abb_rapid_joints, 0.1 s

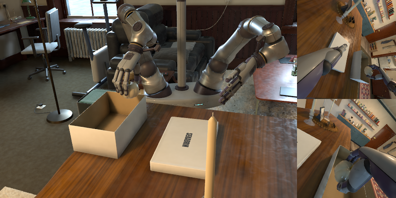R joints -16 15 104 -69 52 82, 565 -284 177, 11 -7 -99, 85 -51 13, 68, tips 17 9 137, 26 93 138, 6 94 138, -15 88 134. L joints -5 39 52 43 76 33, 586 65 230, -36 -92 -13, -79 23 56, 33, tips 61 -114 82, 33 -159 106, 5 -170 111, -22 -161 105. Camera 1652 -206 658, -90 0 -44, 2 100 -6
T_ROB_R: MoveAbsJ [-16.3,15.0,103.9,-69.1,51.6,82.0], vmax, fine, tool0;
T_ROB_R: g_MoveTo 67.7;
T_ROB_R: Set_thumb [16.6,9.0,137.1];
T_ROB_R: Set_index [26.3,92.8,138.2];
T_ROB_R: Set_middle [5.5,93.7,137.9];
T_ROB_R: Set_ring [-15.1,87.7,134.0];
T_ROB_L: MoveAbsJ [-5.1,38.6,51.8,42.5,75.5,33.5], vmax, fine, tool0;
T_ROB_L: g_MoveTo 33.4;
T_ROB_L: Set_thumb [61.3,-114.4,81.7];
T_ROB_L: Set_index [33.5,-158.8,105.6];
T_ROB_L: Set_middle [5.5,-169.7,111.1];
T_ROB_L: Set_ring [-22.4,-161.4,105.0];

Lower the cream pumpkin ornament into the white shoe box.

T_ROB_R: MoveAbsJ [-9.7,15.5,101.8,-69.6,46.8,77.6], vmax, fine, tool0;
T_ROB_R: g_MoveTo 52.9;
T_ROB_R: Set_thumb [17.5,23.0,136.2];
T_ROB_R: Set_index [25.4,85.0,138.1];
T_ROB_R: Set_middle [5.5,87.6,137.1];
T_ROB_R: Set_ring [-15.0,87.9,134.1];
T_ROB_L: MoveAbsJ [-5.1,38.7,51.6,42.5,75.6,33.5], vmax, fine, tool0;
T_ROB_L: g_MoveTo 33.5;
T_ROB_L: Set_index [33.7,-158.4,105.9];
T_ROB_L: Set_middle [5.5,-169.9,110.9];
T_ROB_L: Set_ring [-22.1,-161.2,105.6];
